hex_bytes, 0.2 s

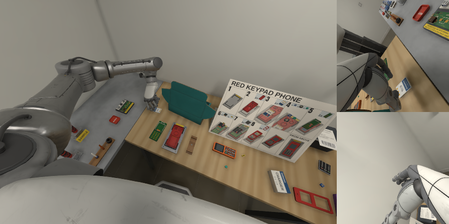R 577 123 191, 23 23 95, 97 3 -24, 104, tips 9 -10 133, 25 112 135, 7 113 135, -11 113 131. L -78 608 481, 35 93 -12, 32 0 95, 21, tips 15 -25 122, 17 -76 123, 7 -47 81, -11 -44 72. Base. Head 15 54. Camera 1449, 0 81 59, 100 0 0

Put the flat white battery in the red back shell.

8008017FB800800800000800800800800800800800800800800800800802805802800800800CC4800800800800800800800800800800800800800800800800800
